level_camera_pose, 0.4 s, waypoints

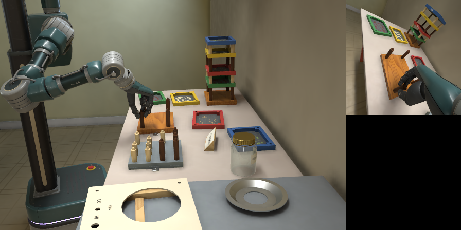R -133 399 1156, 1 100 0, 70 0 71, 9, tips 15 36 124, 24 58 125, 6 61 124, -10 43 56, -22 42 51. Base. Camera 469, -1 33 94, 100 4 0
R467600539501600500570500571009t500500500i500500500m500500500r500500500l500500500 B500500500

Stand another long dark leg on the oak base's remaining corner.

R467600539501600500570500571023t500493500i500508500m500507500r500499504l500499501
